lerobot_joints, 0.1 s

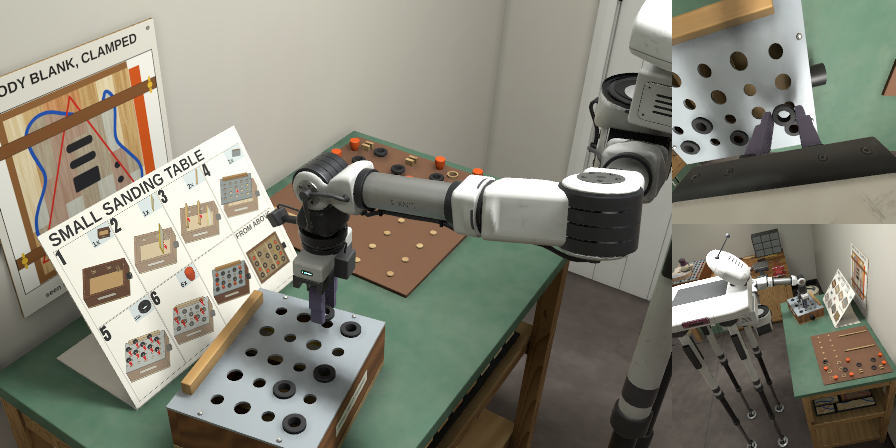R joints -103 106 97 104 76 79 -10, 550 389 984, 1 0 -100, 20 -98 0, 31. Torso joints 687. Base. Camera 19 1117 1758, 47 -68 -57, -82 -57 0
{"j1.pos": -103.4, "j2.pos": 106.1, "j3.pos": 96.9, "j4.pos": 104.3, "j5.pos": 76.0, "j6.pos": 79.2, "j7.pos": -10.3, "grip.pos": 28, "t1.pos": 686.9, "forward.pos": 0.0, "left.pos": 0.0, "turn_left.pos": 0.0}

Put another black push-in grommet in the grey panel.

{"j1.pos": -104.0, "j2.pos": 105.2, "j3.pos": 97.7, "j4.pos": 99.7, "j5.pos": 76.5, "j6.pos": 79.7, "j7.pos": -5.2, "grip.pos": 1, "t1.pos": 686.9, "forward.pos": 0.0, "left.pos": 0.0, "turn_left.pos": 0.0}
